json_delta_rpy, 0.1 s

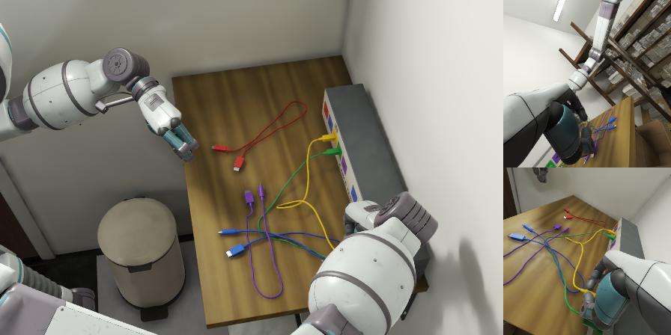R 738 -64 39, -9 -16 -98, 1 99 -16, 0, tips 25 45 133, 27 70 135, 9 56 79. L 420 185 115, 43 -50 -76, -26 73 -63, 6, tips 24 -39 133, 26 -77 135, 9 -55 93. Base. Camera 418 -640 1205, 10 58 -81, 98 -18 -1

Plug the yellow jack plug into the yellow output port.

{"right": {"position": {"x": 0.3, "y": -0.6, "z": -0.8}, "thumb": {"thumb_x": 0.1, "thumb_y": 1.1, "thumb_z": 0.0}}}
